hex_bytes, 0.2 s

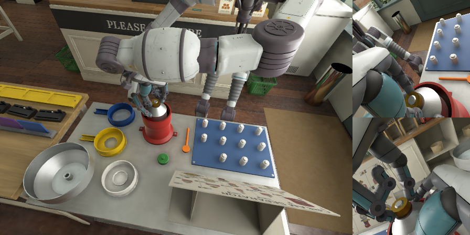R -78 541 509, 75 50 -43, -49 -1 -87, 49, tips 25 11 153, 24 106 155, 9 55 79. L -71 500 504, -1 100 2, -87 0 -49, 16, tips 22 -33 153, 23 -82 154, 9 -56 78. Camera 712, 2 77 64, 100 -3 0

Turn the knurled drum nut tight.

8007FF800800800800B5F8007DE80980080D8008008008007FC7FA803813805CABFDB800800800800800800800800800
